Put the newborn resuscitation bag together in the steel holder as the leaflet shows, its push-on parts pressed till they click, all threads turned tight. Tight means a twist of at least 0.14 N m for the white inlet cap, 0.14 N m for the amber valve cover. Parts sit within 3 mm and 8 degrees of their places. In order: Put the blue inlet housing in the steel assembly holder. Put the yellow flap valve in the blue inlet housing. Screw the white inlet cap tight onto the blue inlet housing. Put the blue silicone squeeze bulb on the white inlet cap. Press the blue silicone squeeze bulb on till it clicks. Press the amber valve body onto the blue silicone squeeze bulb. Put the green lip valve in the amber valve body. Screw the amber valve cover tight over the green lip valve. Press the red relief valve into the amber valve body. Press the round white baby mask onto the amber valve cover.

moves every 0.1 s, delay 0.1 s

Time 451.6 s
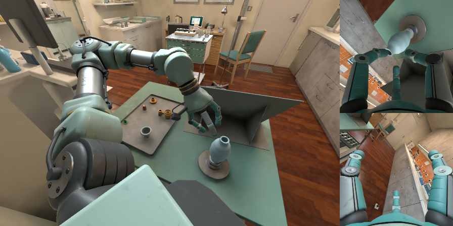C542 R627579179543507590585463463142t500418647i571541647m429541647e585507135 L533584326548582469428556540045t500530646i527485647m474485646e437534362 E550542

L521499486532547515500
L521500486528548517500
L520501486524546518500
L518501488519543519500
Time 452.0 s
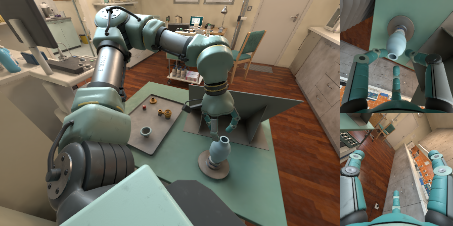C542 R627579179543507590585463463142t500418647i571541647m429541647e584507135 L538585323522597486455523586045t500530646i527485647m474484646e462516360 E550542

L513504490514534515500
L507510494508521510500
L502516498
L499520500
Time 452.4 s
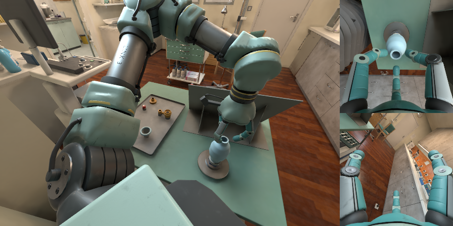C542 R627579179543507590585463463142t500418647i571541647m429541647e584507135 L543586320501600500492501600045t500530646i527485647m474484646e483507353 E550542

L498517501t500496500i495502500m503502500
L498511500
Lt500496500i495502500
Lt500496501i495503500m503502501
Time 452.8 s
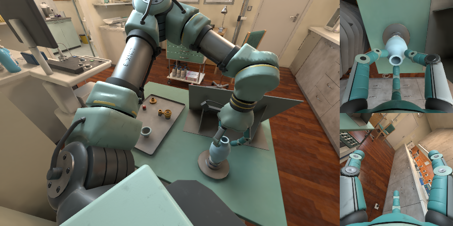C542 R627579179543507590585463463142t500418647i571541647m429541647e584507135 L543592320499600500494500600040t500528646i524486647m475486646e486510354 E550542

Lt500496501i496503500m503502501
Lt500495500i496503500m504502500
Lt500494500i495503500m505503500
Lt500494500i495503500m505503500
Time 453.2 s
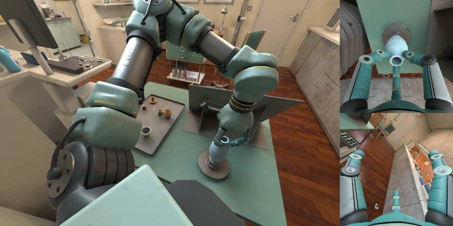C542 R627579179543507590585463463142t500418647i571541647m429541647e584507135 L543592320499600500494500600031t500523647i519489647m479488647e486510354 E550542

Lt500499500i500500499m505503500
L499499500t500495497i493504496m506504497
Lt500486493i483510490m516509491
Lt500483491i478513488m519511488
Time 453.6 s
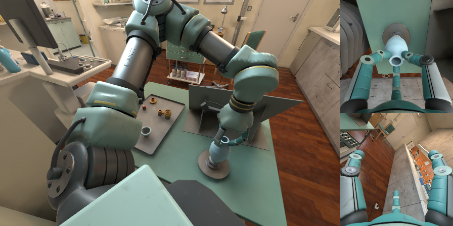C542 R627579179543507590585463463142t500418647i571541647m429541647e584507135 L543592320500600500494500600027t500521647i519489647m481489647e486510354 E550542

Lt500484492i480512489
Lt500484493m518510490
hold
hold
hold
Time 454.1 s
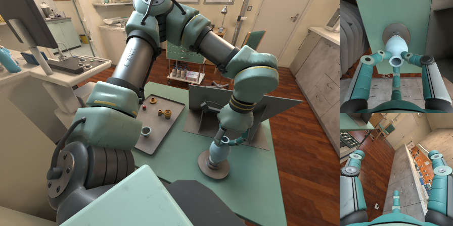C542 R627579179543507590585463463142t500418647i571541647m429541647e584507135 L543592320499600500494500600024t500520646i517490646m482490646e486510354 E550542

hold
L498499501
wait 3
L499503500t500483492i479514488m521511488
L499508500t500481491i477515487m522512487e503502501
L499512500i477515486m522513486
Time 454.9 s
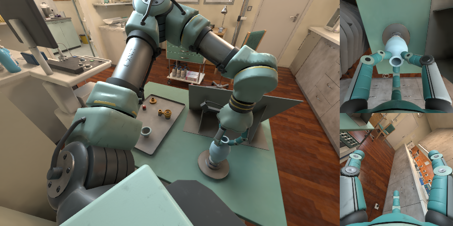C542 R627579179543507590585463463142t500418647i571541647m429541647e584507135 L543593320500600500494500600024t500520646i517490646m482490646e486510354 E550542

L498515501t500479489i474516483m525514484
L498516502t500476487i471517480m528516481
L498514502t500474485i468518477m531517478
L498509503
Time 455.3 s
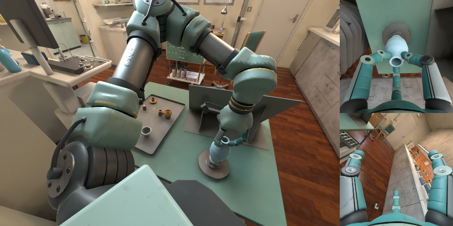C542 R627579179543507590585463463142t500418647i571541647m429541647e585507136 L544593320500600500494500600024t500520646i517490646m482490646e487510355 E550542

L498503502
L498498502
L498494501
L498493500
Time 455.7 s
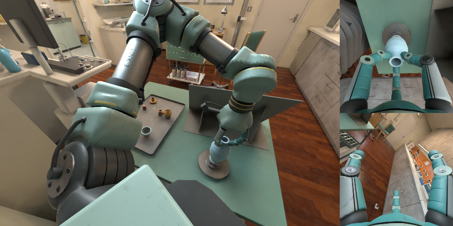C542 R627579179543507590585463463142t500418647i571541647m429541647e585507136 L543593320500600500494500600024t500519646i517490646m482490646e487510355 E550542

Lt500477487i471518480m528516481
Lt500482491i477515486m522513487
hold
hold
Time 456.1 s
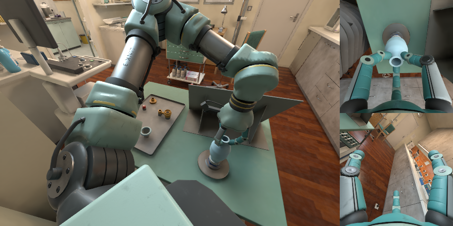C542 R627579179543507590585463463142t500418647i571541647m429541647e584507135 L543592320500600500494500600024t500519646i517489646m482490646e486509354 E550542

hold
L499502501t500478488i473517482m527515483
L498505501t500482491i478514486m522513487
Lt500494498i492505497m508505497
L498503500t500501500i501500500m499500500
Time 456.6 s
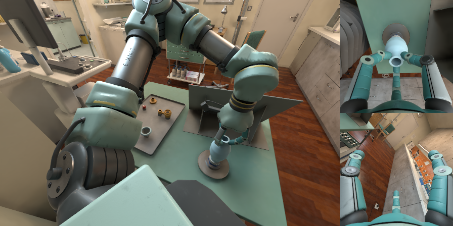C542 R627579179543507590585463463142t500418647i571541647m429541647e584507135 L543592320500600500494500600024t500519646i517489646m482490646e486510354 E550542

Lt500502500i502499500m498499500
Lt500503500i503498500m497498500
Lt500504500i503498500m497498500
Lt500509500i508496500m493495500
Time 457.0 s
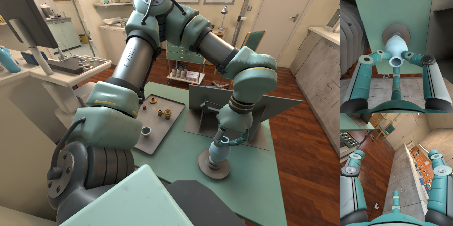C542 R627579179543507590585463463142t500418647i571541647m429541647e584507135 L543593320500600500494500600029t500522647i519488646m480489646e487510354 E550542

Lm495497500
hold
Lm498499500
hold
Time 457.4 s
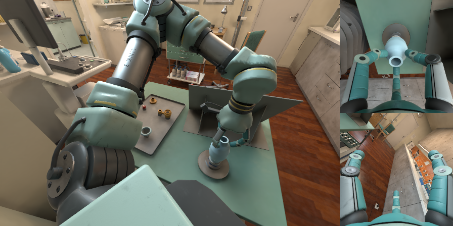C542 R627579179543507590585463463142t500418647i571541647m429541647e584507135 L543593320499600500494500600044t500531647i526485646m474485646e486510354 E550542

hold
L498484502500501499500t500501500i501500500m499499500
L496467503501503497500
L493448508504508494500
L488437511507512491500
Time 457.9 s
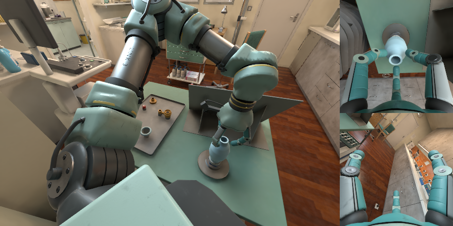C542 R627579179543507590585463463142t500418647i571541647m429541647e584507135 L543590320500600501495499600047t500532647i527484646m473484646e484508353 E550542

L484432516511517490500e451469486
L481432520512520489500e447472484
L478435525514525491500e445478485
L474441532515531494500e444490490
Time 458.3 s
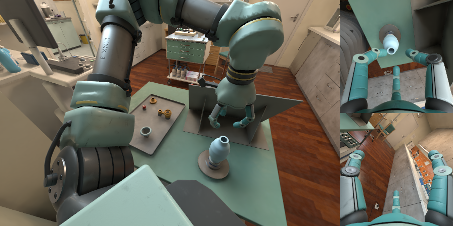C542 R627579179543507590585463463142t500418647i571541647m429541647e584507135 L539570325512599509510490599048t500532647i528484646m472484646e470499350 E550542

L468452540517538499500e447505499
L464463546518544504500e451516506
L461477550518547510500e458525511
L460487553518549513500e463529512
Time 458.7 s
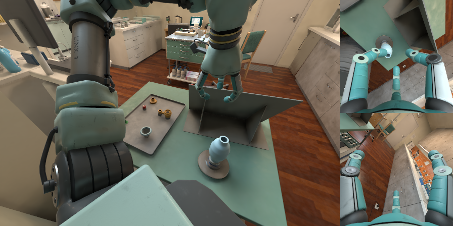C542 R627579179543507590585463463142t500418647i571541647m429541647e584507135 L531553337522596519545473585048t500532647i528484646m472484646e452499349 E550542

L459495553517549516500e467532512
L459499553516550518500e469534512
L459505554515550520500e472535511
L458512555514551521500e473537510
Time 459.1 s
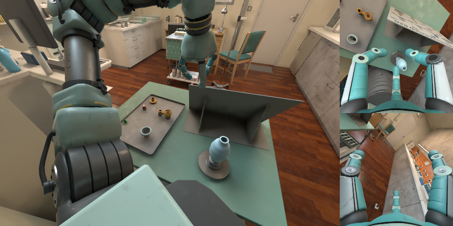C542 R627579179543507590585463463142t500418647i571541647m429541647e585507135 L519550354520595526585470544048t500532647i528484646m472484646e440509353 E550542

L459522554512549521500e473538508
L461531551511547520500e474542508
L466542545508542518500
L470551539506537516500
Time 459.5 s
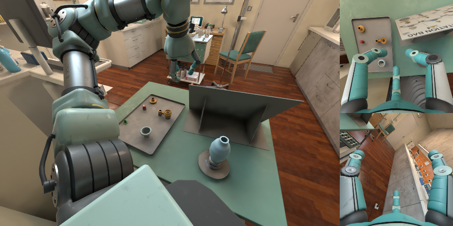C542 R627579179543507590585463463142t500418647i571541647m429541647e585507135 L507555371514594530599488490048t500532647i528484646m472484646e431521356 E550542

L476559531503530513500
L481564524502523511500
L485568518500518508500
L488569515500514507500
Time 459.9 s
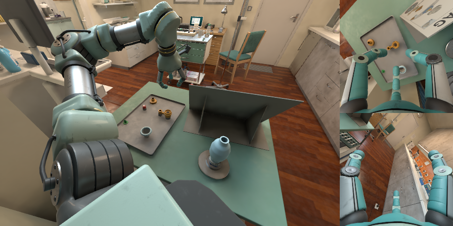C542 R627579179543507590585463463142t500418647i571541647m429541647e585507135 L499573383510595530589505455048t500532647i528484646m472484646e425534357 E550542

L489570513499513506500e493533502
L490568512498512505500e494528501
L491561510498510504500e496524501
L492550508499508503500
